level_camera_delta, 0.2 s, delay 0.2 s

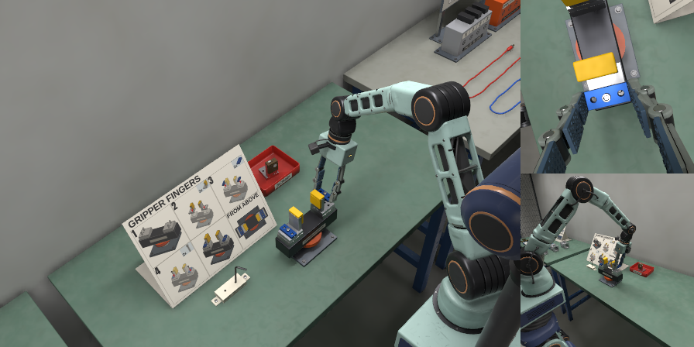R 118 1250 1085, -19 96 -19, -69 1 73, 49. Base. Camera 1426, -4 73 68, 100 6 0

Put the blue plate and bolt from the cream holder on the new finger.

R500511499500500499491
